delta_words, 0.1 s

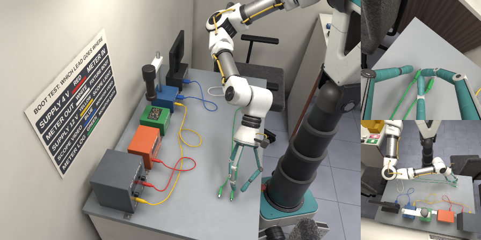R 180 785 464, -21 76 -61, -97 -10 20, 12, tips 0 -24 200, 6 3 200, -6 4 200. Base. Camera 1635, 0 71 70, 100 0 0

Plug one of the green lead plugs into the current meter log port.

R left 6 down 9 cw 1 close 1t500500500i499500500m501500500 B500500500
